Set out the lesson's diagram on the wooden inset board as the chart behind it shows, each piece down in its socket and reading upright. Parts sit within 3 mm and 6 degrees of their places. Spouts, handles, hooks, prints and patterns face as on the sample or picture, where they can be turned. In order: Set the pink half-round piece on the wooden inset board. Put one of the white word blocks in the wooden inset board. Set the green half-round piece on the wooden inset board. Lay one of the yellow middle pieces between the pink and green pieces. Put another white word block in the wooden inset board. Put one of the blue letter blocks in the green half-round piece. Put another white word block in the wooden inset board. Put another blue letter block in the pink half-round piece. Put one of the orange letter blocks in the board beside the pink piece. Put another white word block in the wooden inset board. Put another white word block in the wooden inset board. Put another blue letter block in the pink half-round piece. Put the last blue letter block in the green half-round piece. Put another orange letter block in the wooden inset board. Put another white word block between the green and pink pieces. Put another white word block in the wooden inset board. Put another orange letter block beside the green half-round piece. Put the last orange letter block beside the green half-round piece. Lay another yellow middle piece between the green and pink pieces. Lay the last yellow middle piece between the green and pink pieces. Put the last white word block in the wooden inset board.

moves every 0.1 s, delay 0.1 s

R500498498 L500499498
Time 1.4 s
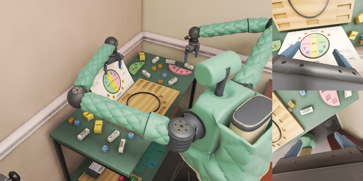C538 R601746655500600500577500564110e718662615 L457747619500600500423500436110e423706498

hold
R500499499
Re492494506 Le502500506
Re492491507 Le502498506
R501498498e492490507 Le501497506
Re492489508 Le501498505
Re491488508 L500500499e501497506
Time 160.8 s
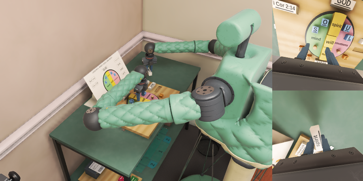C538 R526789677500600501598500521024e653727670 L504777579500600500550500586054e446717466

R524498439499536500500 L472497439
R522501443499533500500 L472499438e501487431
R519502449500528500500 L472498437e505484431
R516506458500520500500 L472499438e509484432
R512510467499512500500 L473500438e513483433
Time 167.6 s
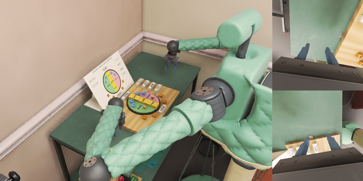C538 R565775659500600500586500449059e692716667 L469779504500600500550500586054e460697381

hold
hold
hold
hold
hold
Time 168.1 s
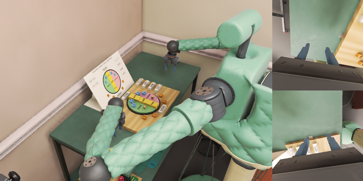C538 R565775659500600500586500449059e692716667 L469779504500600500550500586054e460697381

hold
hold
hold
hold
hold
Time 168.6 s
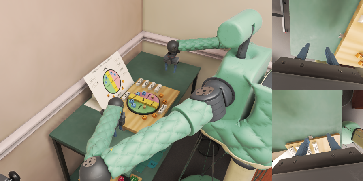C538 R565775659500600500586500449059e692716667 L469779504500600500550500586054e460697381

done
